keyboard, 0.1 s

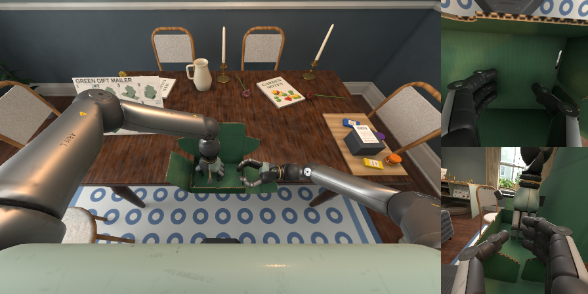R 85 650 318, -100 1 -2, -2 -22 98, 22, tips 0 -18 140, 23 22 145, 0 22 145, -23 19 144. L -48 716 346, -3 100 0, -100 -3 3, 60, tips 0 39 145, 23 -38 146, 0 -38 147, -23 -38 147. Base. Head 0 55. Camera 1498, 0 82 57, 100 0 0

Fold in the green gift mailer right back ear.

R> w1 z13 thumb 0 -4 0 index 0 2 0 middle 0 2 0 ring 0 2 0 L> x3
